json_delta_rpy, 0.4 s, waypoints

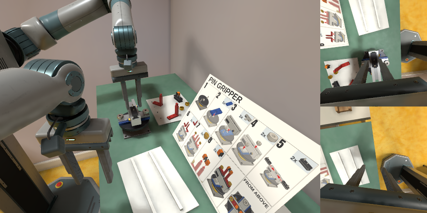R 486 -219 148, 0 1 -100, -100 -5 0, 64. L 533 111 149, 0 0 -100, -93 -36 0, 38. Base. Camera 666 -472 519, -4 84 -55, 100 2 -3

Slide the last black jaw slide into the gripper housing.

{"right": {"position": {"x": -0.1, "y": 0.2, "z": 0.2}}, "left": {"position": {"x": 49.1, "y": 64.5, "z": 39.4}, "rotation": {"roll": 0.0, "pitch": 0.0, "yaw": 37.3}}, "base": {"forward": 0.0, "left": -0.2, "turn_left": 0.0}}
